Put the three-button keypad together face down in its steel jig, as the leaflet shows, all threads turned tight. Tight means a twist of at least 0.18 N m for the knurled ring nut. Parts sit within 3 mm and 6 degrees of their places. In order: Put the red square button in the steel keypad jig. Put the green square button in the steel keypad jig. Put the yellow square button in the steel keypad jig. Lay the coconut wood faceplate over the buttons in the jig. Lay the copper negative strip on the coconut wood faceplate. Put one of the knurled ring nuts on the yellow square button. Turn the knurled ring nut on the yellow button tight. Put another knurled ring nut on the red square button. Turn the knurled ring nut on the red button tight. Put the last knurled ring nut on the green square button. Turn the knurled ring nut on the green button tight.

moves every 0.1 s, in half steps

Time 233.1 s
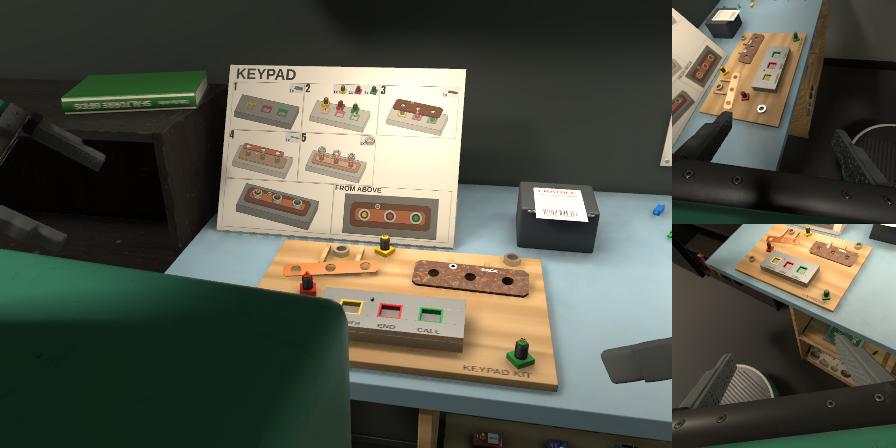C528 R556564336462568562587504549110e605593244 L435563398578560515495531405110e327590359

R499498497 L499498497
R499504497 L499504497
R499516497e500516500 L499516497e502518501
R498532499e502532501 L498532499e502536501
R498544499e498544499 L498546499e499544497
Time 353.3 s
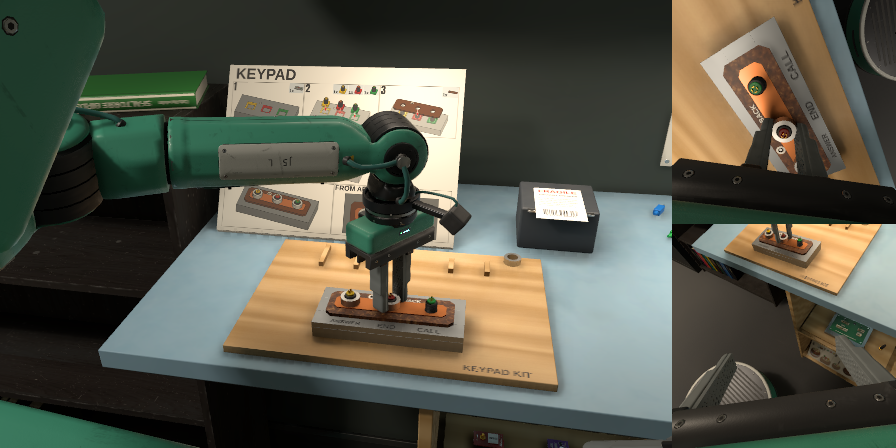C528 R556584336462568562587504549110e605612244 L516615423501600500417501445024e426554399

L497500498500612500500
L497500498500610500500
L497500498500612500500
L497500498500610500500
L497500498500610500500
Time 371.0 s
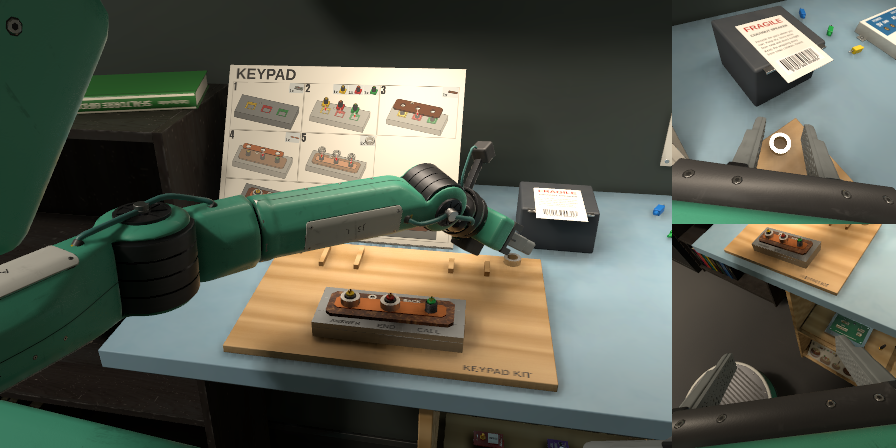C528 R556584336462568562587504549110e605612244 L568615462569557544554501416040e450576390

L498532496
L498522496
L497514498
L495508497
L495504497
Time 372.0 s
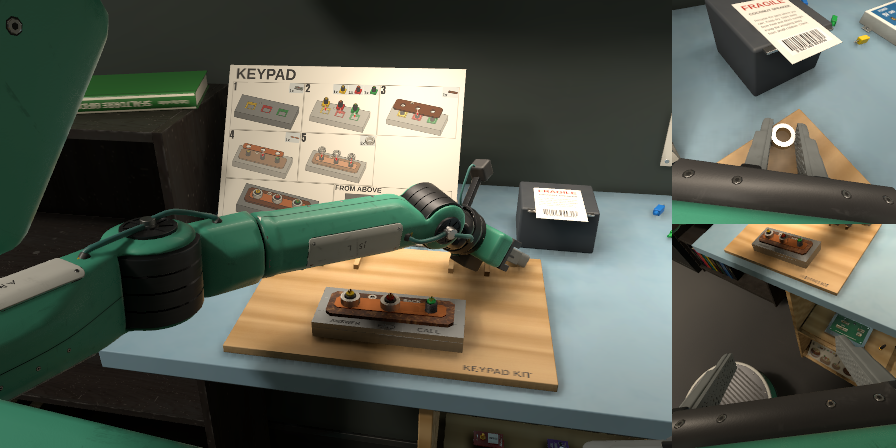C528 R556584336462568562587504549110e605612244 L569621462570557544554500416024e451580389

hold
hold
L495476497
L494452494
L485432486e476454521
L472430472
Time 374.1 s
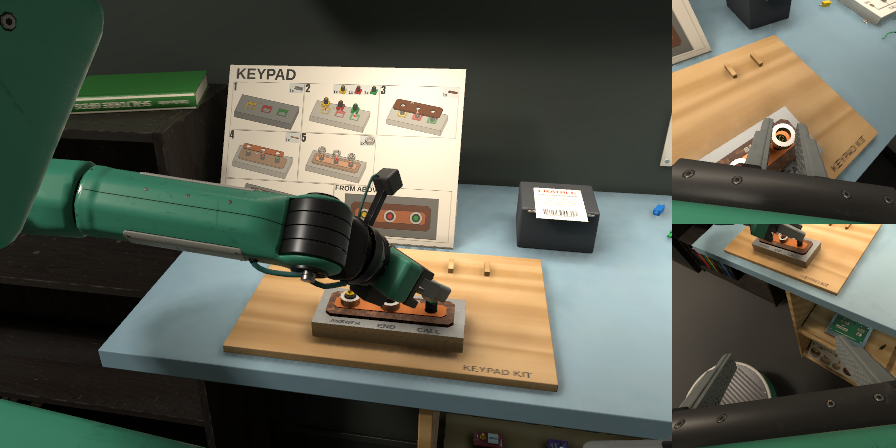C528 R556584336462568562587505549110e605613244 L531608420567561542553500415024e402562404

L497498498
hold
L497498498501500498500
L498498499502500497500
L498502499
L498508499501500498500
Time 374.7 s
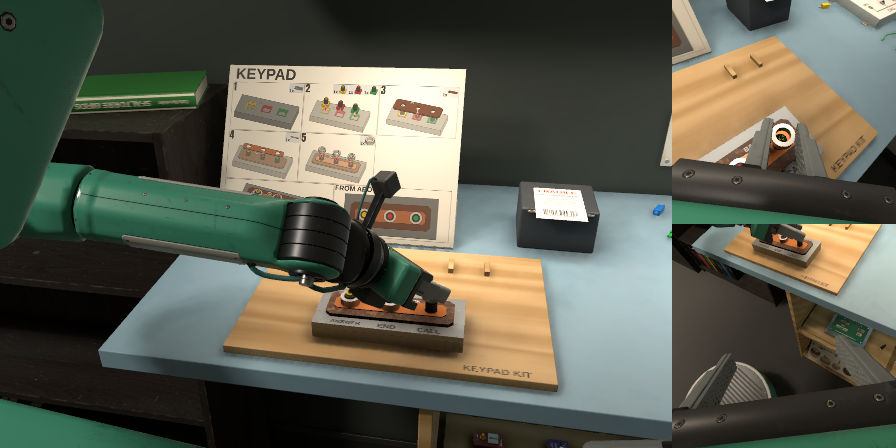C528 R556584336462568562587504549110e605613244 L531608420568559543553500415024e401564404

L497514498
L497516498
L498512499
L498508499
hold
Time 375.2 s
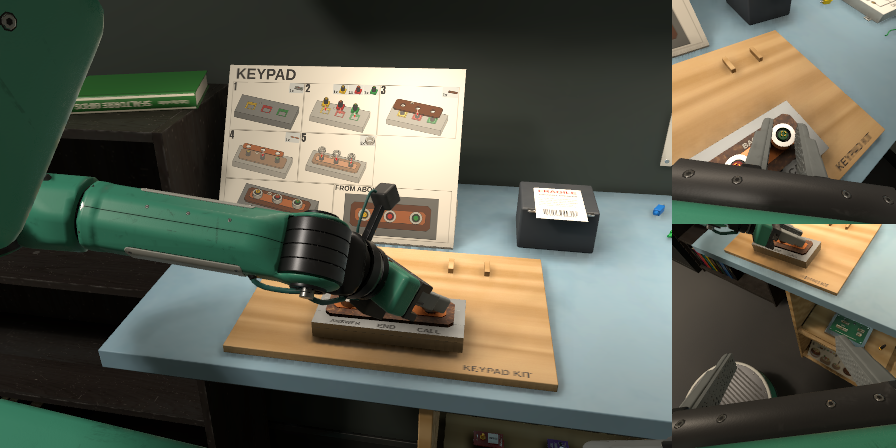C528 R556584336462568562587504549110e605613244 L531612420568559543553500415024e402567404

hold
hold
L497500498
L497502498500500500516
hold
hold
L498498499
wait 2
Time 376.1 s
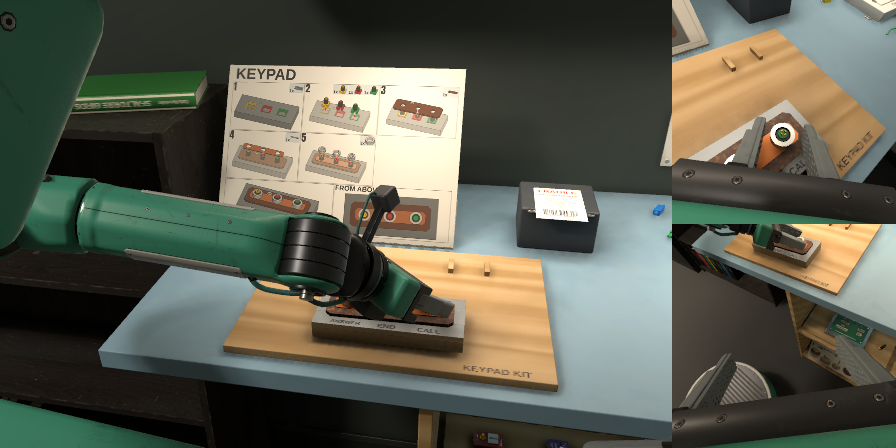C528 R556584336462568562587504549110e605613244 L531613420568559543553500415040e402567404

hold
L497482498494496499500e503486499
L497468498483488497500e510476499
L498470499461470495500e514486499
Re498498499 L498482499441452493500e526500499
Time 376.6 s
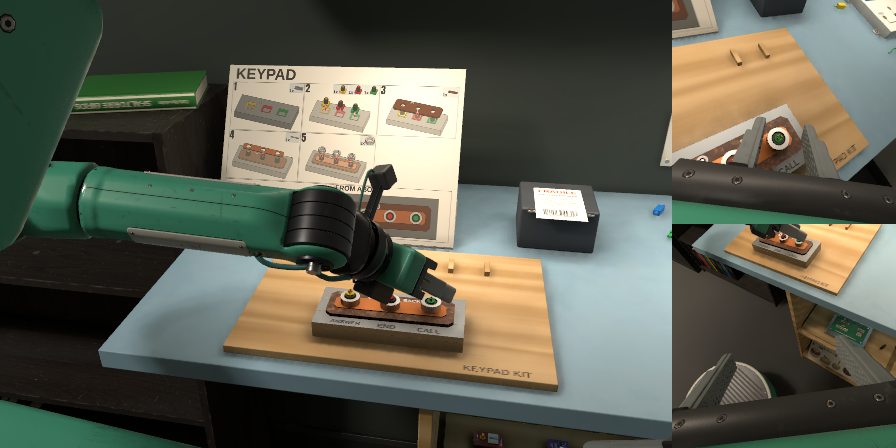C528 R556584336462568562587504549110e605613244 L531608420563566540566481427040e403564404

L498488499434442493500e532504498
L497490498435436496500e534504497
L497488498438434498500e544502496
L497488498442430500500e545498494
L497488498445428502500
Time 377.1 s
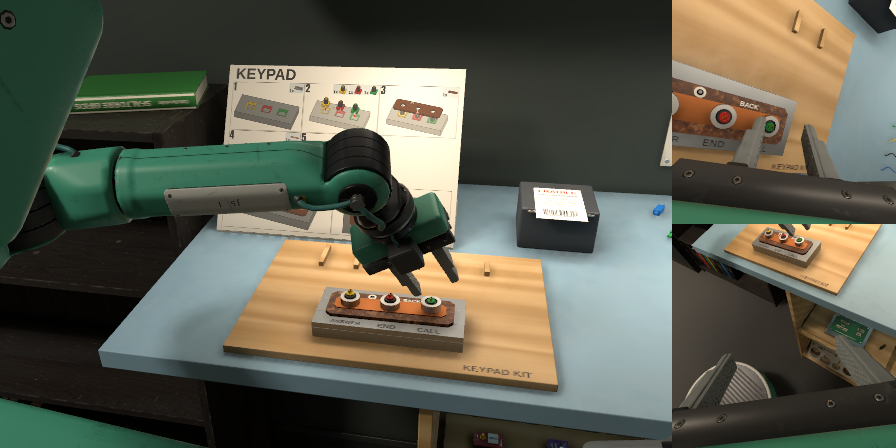C528 R556584336462568562587504549110e605613244 L531606420544585528589455499040e412564403

L495488497449426504500
L493492496452422506500
L493498496457420509500
L493502496462418512500
L495504497466416515500
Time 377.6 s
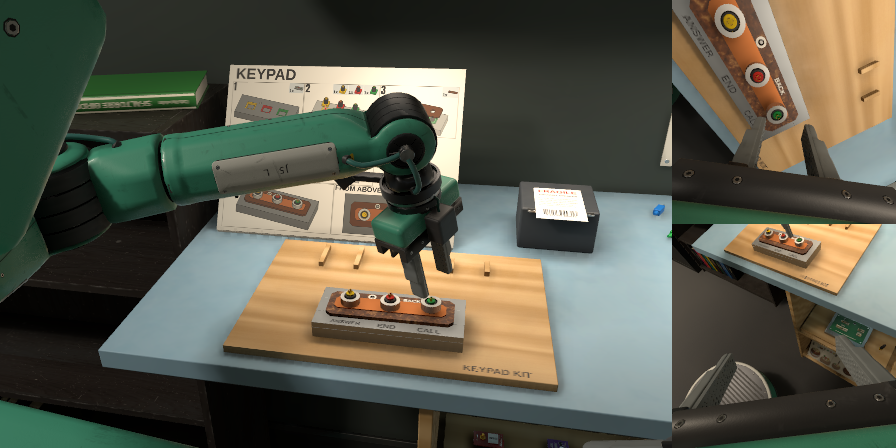C528 R556584336462568562587504549110e605612244 L530605420520597513562477575040e425563400

L497506498469416517500
L497508498474418520500
L497510498482432519500
L497510498489448514500
L497506498493472508500
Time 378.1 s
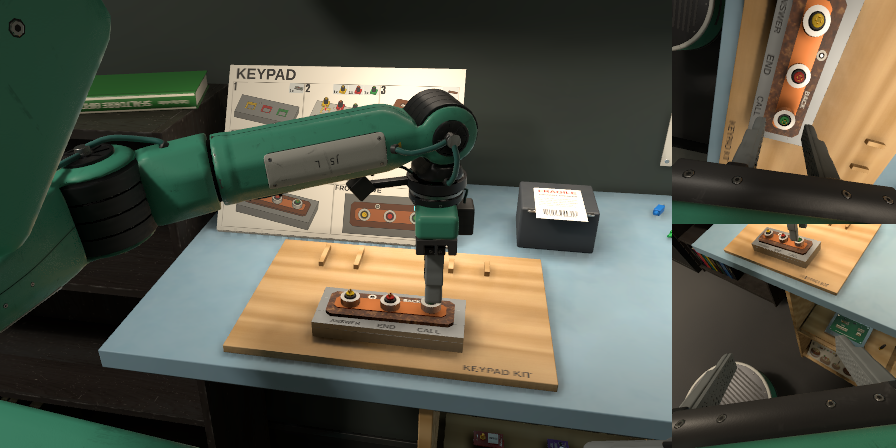C528 R556584336462568562587504549110e605612244 L530608420501600501507499600040e438562396

L497502498499490502500
hold
hold
L498508499
L498520499
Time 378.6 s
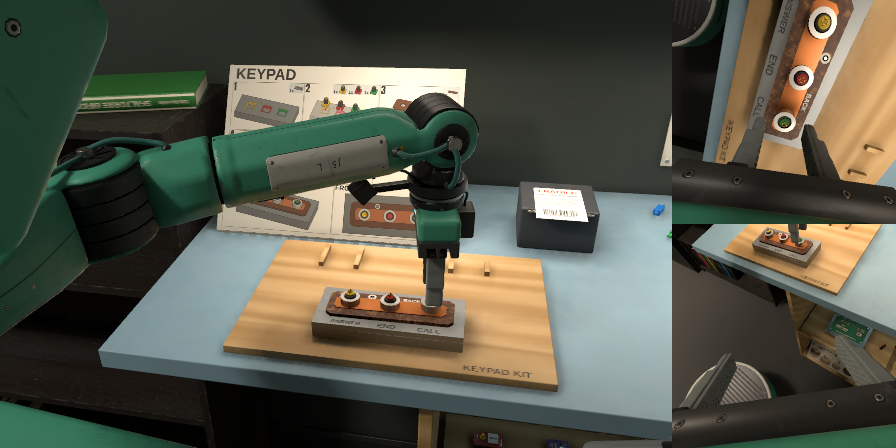C528 R556584336462568562587504549110e605612244 L530610420501600501506499600040e439563395

L497524498
L496520500
L497512501
L498506499
hold
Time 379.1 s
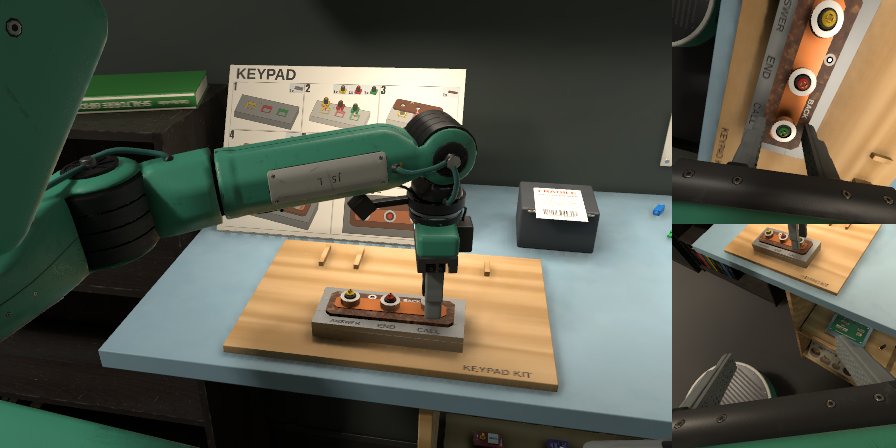C528 R556584336462568562587504549110e605612244 L530614420501600501506499600040e439566396

hold
L497498498500500500460
hold
hold
L498498499
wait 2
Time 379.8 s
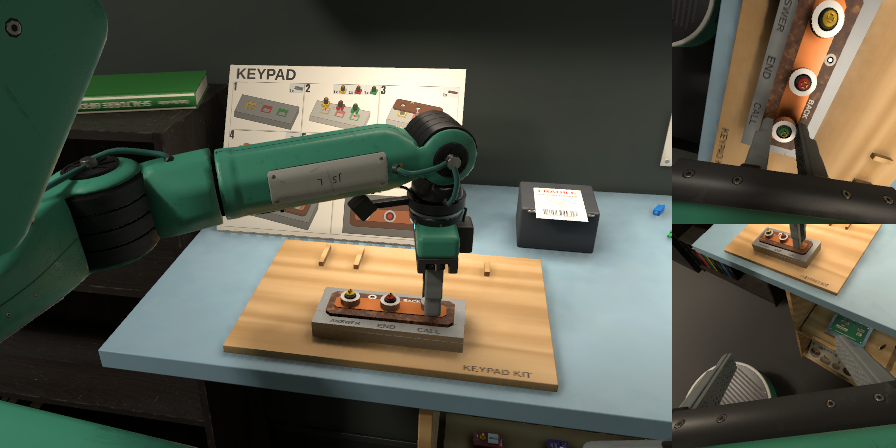C528 R556584336462568562587504549110e605612244 L530614420501600501506499600025e439566396

L498500499500508500500
L498502499500546500500
L497502498500588500500
L497500498500608500500
L497500498500610500500
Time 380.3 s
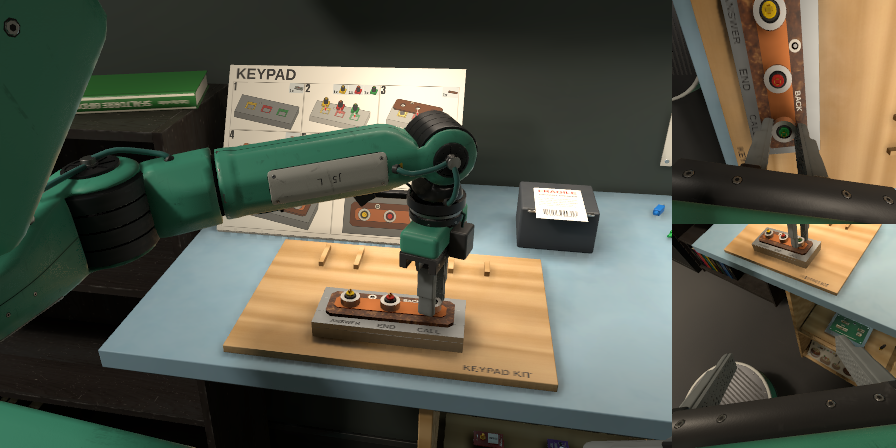C528 R556584336462568562587504549110e605612244 L530614420501600501557499582025e439565396

L497500498500610500500
L497500498500610500500
L497500498500610500500
L498500499500610500500
L498500499500610500500
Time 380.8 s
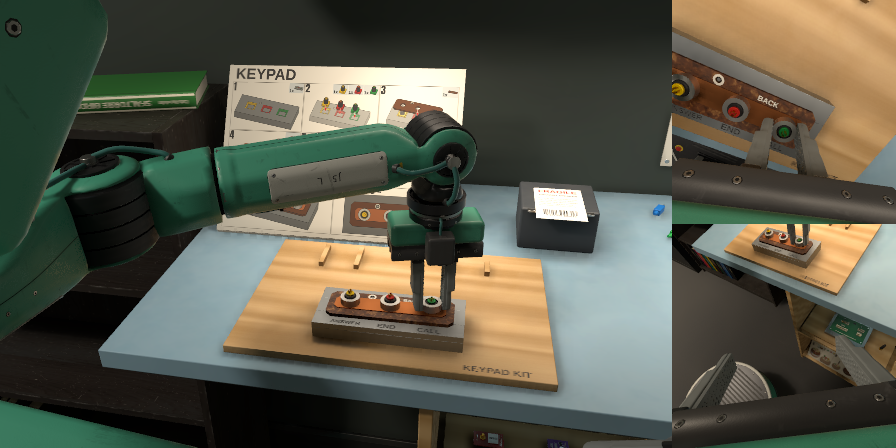C528 R556584336462568562587504549110e605612244 L530614420501600500600499494025e439565396

L498500499500612500500
L498500499500612500500
L498500499501610498500
L498500499501612498500
L498500499500610500500
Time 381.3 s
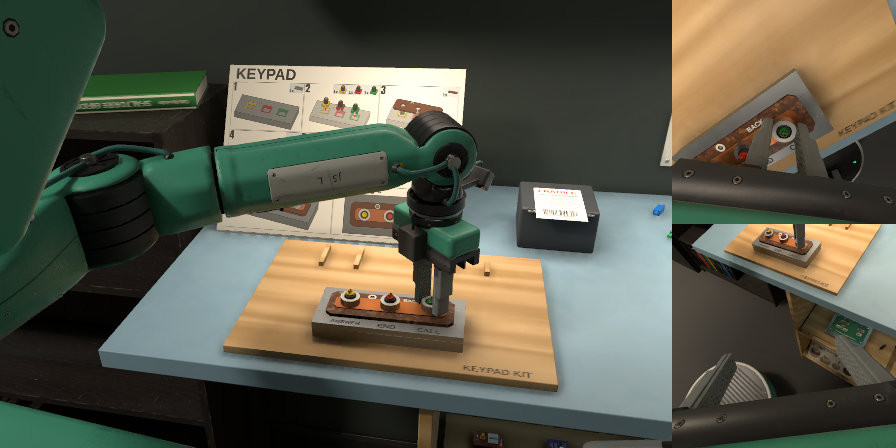C528 R556584336462568562587504549110e605612244 L530614420501600500545500411025e439565396

L498500499500610500500
L498500499500610500500
L498500499500612500500
L498500499498610499500
L498500499498610499500
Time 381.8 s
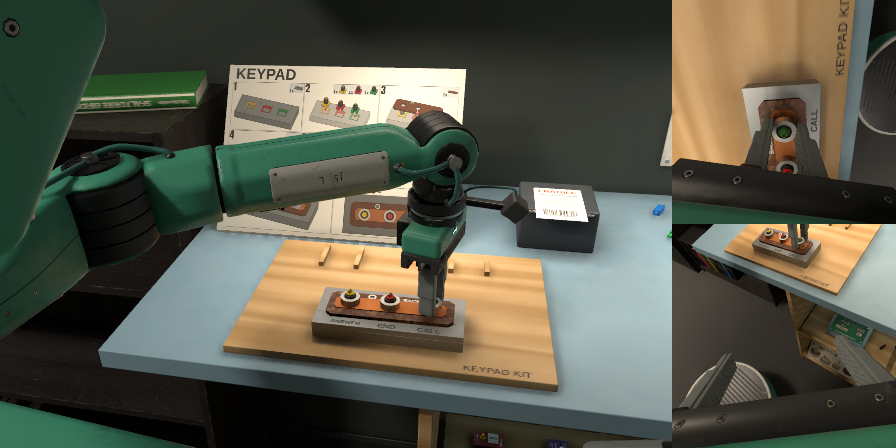C528 R556584336462568562587504549110e605612244 L530614420500600500446500416025e439564395

L497500498501610498500
L497500498501610498500
L498500499500612500500
L498500499500612500500
L498500499500610500500
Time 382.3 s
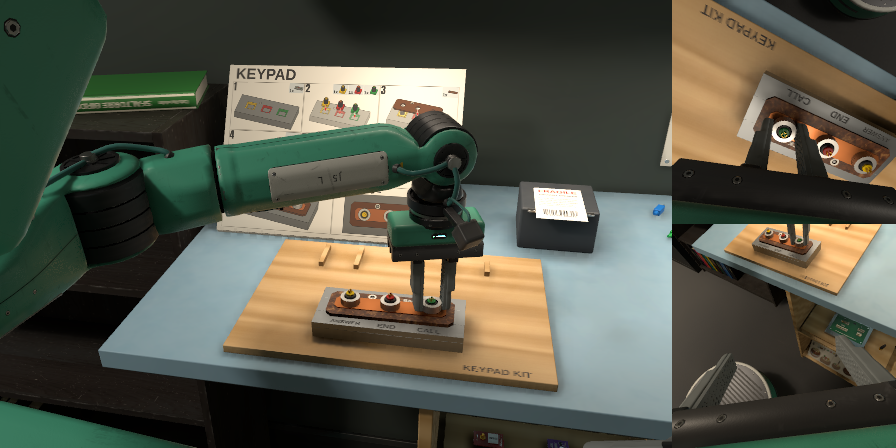C528 R556584336462568562587504549110e605612244 L530614420501600501400501504025e439564396

L497500498500610500500
L497500498500612500500
L497500498500610500500
L497500498500604500500
L497500498500564500500
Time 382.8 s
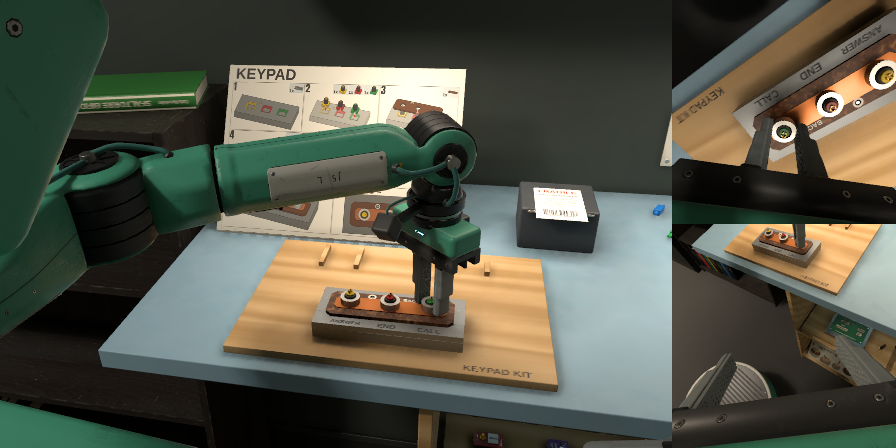C528 R556584336462568562587504549110e605612244 L530614420501600501450500587025e439564396

hold
hold
L497500498500500500500
hold
L497500498500500500510
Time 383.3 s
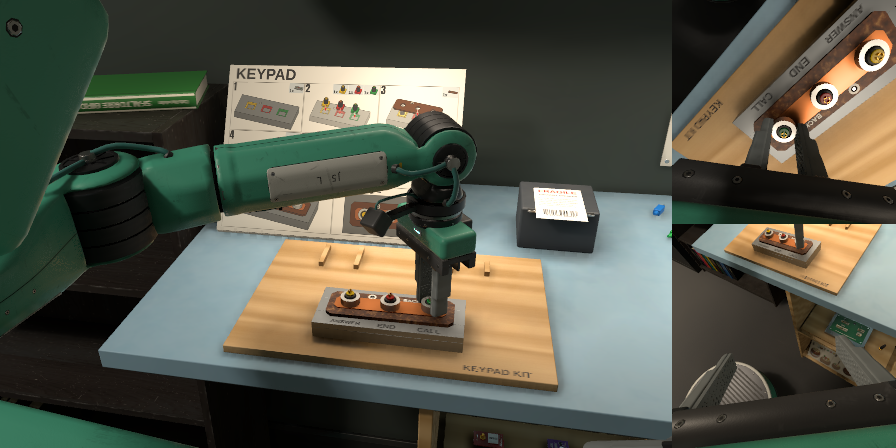C528 R556584336462568562587504549110e605612244 L530614420501600501460500591025e439564396

hold
hold
L498496499
L498496499500492500500
L498498499500454500500
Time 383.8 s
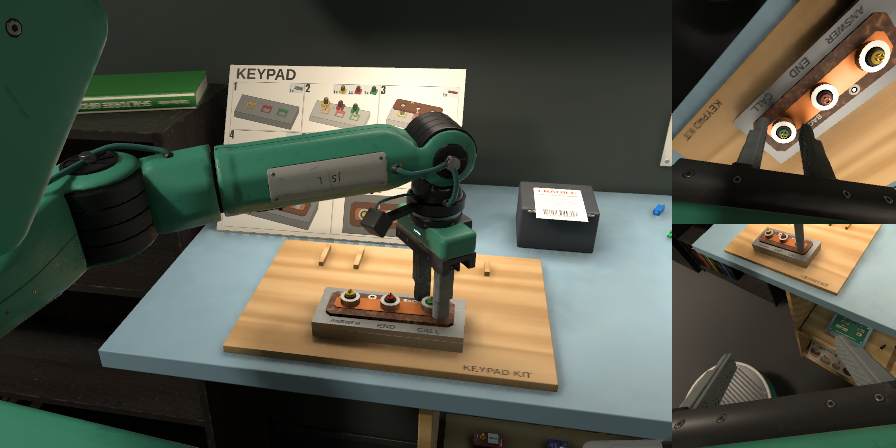C528 R556584336462568562587504549110e605612244 L530614420501600501457500590035e439564396

L497498498500412500500
L497498498500392500500
L498498499500390500500
L498498499500388500500
L497498498500388500500
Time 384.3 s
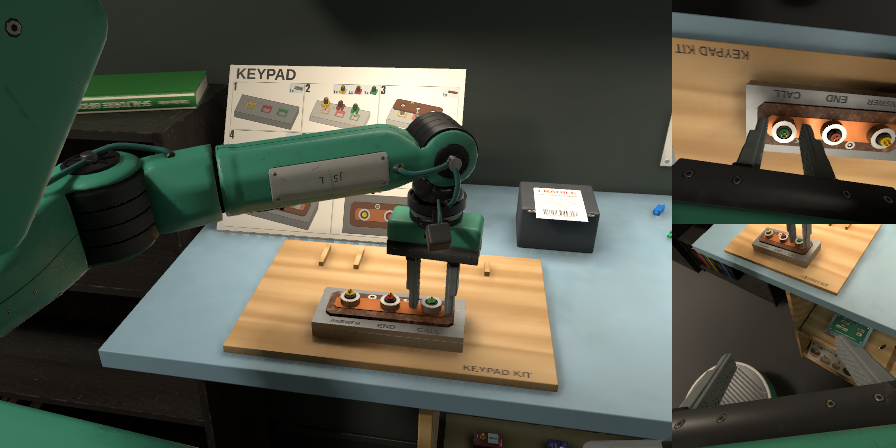C528 R556584336462568562587504549110e605612244 L530615420500600501402500519035e439564395

L497498498500388500500
L498498499501390498500
L498498499501388498500
L497498498500390500500
L497498498500388500500e505512499
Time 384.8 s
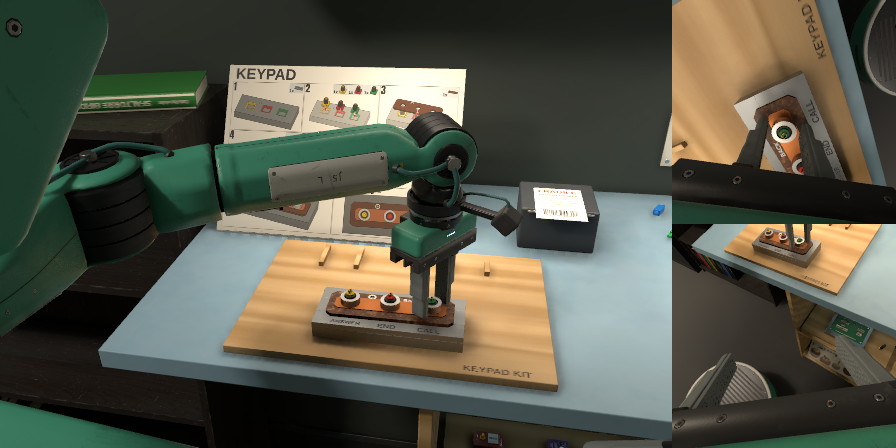C528 R556584336462568562587504549110e605612244 L529615420500600500434501425035e439564396

L498498499500388500500
L498498499500390500500
L497498498500390500500
L497498498501390498500
L497498498501390498500
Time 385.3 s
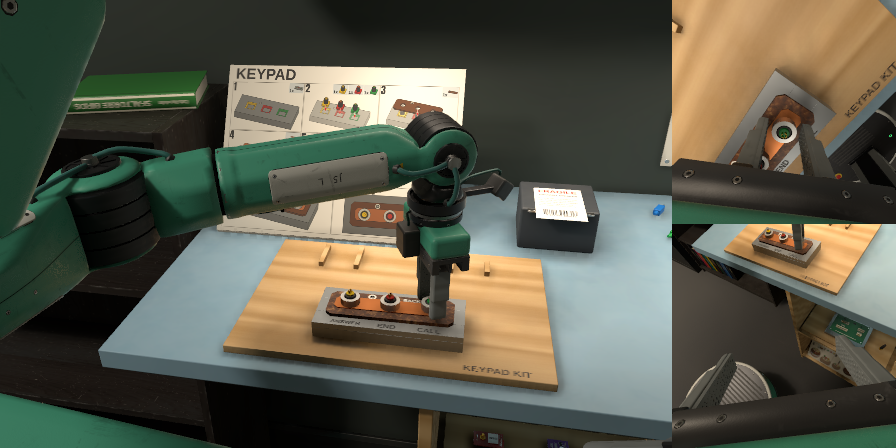C528 R556584336462568562587505549110e604613244 L530615420501600500532500405035e439565396

L497498498500390500500
L498498499500388500500
L498498499500388500500
L498498499500388500500
L497498498500388500500
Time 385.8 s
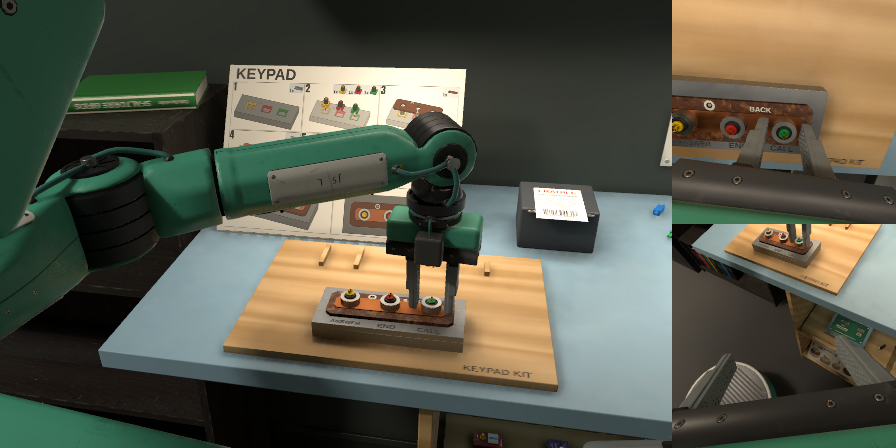C528 R556584336462568562587504549110e604612244 L530615420501600500598499479035e439565396

L498498496500388500500
L497498498500390500500
L498498499500390500500
L498498499500388500500
L498496499500390500500
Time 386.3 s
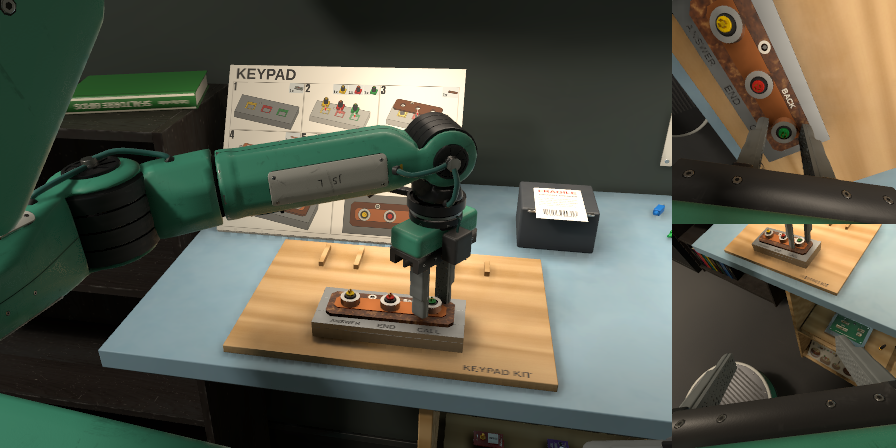C528 R556584336462568562587504549110e604612244 L530615420501600501567499575035e439566396

L497496498500390500500
L497498498500398500500
L497498498500436500500
L498498499500478500500
hold
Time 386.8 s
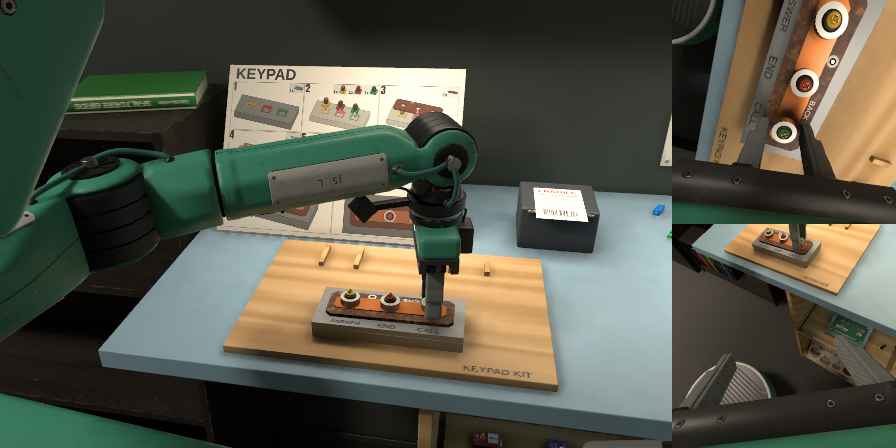C528 R556584336462568562587504549110e604612244 L530614420501600501503499600035e439566396

L497498498500500500465
L497498498
hold
hold
L498498499500508500500
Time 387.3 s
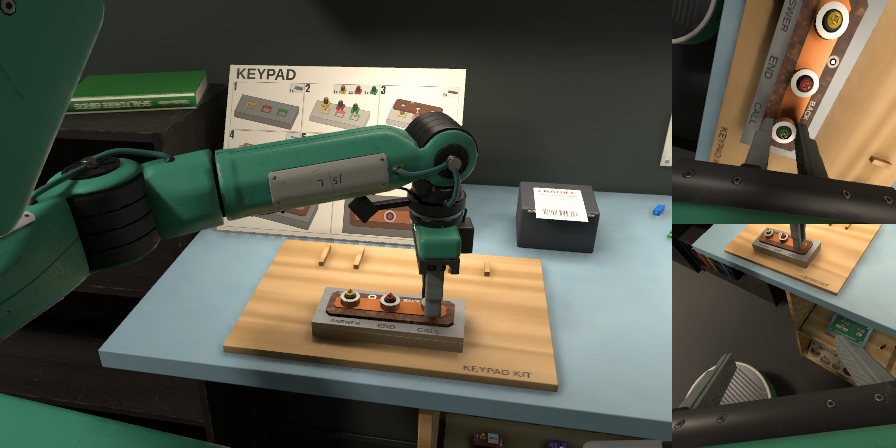C528 R556584336462568562587504549110e604612244 L530615420500600500503500600024e439566396

L498498499500546500500
L498498499500588500500
L498498499501606498500
L498498499501610498500
L498498499500610500500
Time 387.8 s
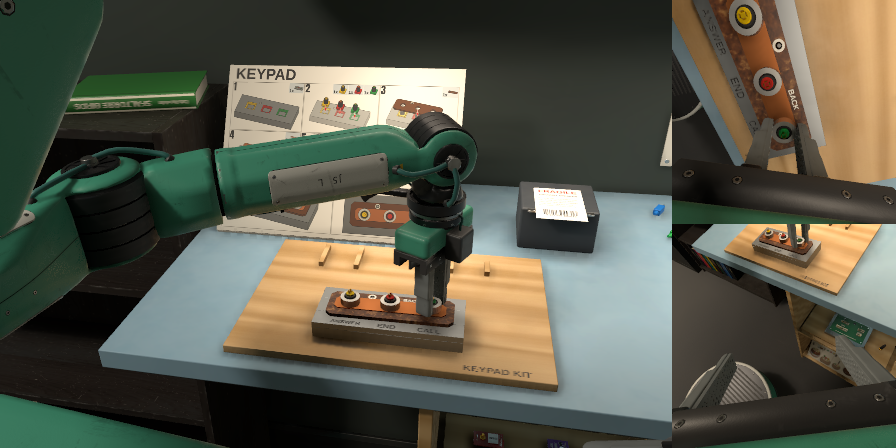C528 R556584336462568562587504549110e604612244 L530615420501600501570499571024e439565396

L498498499500610500500
L497498498501612498500
L497498498499612497500
L497498498500610500500
L498498499500610500500
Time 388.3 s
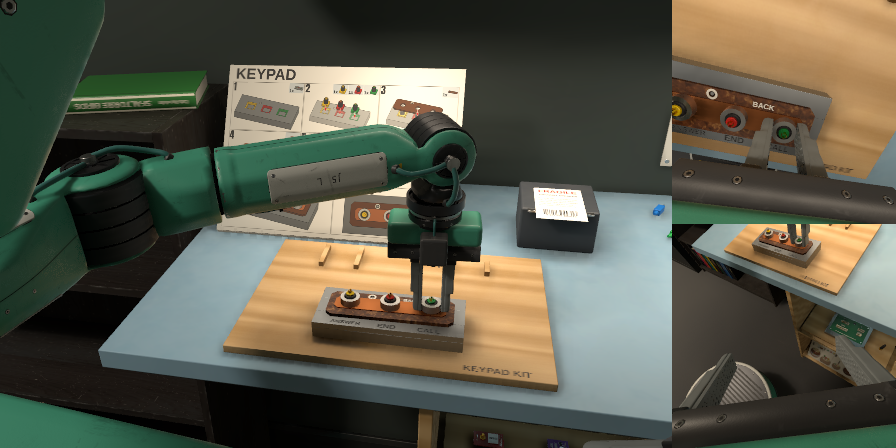C528 R556584336462568562587505549110e604613244 L530615420501600501597499475024e439565396

L498498499500610500500
L497498498500610500500
L497498498500612500500
L497498498500612500500
L497498498500612500500
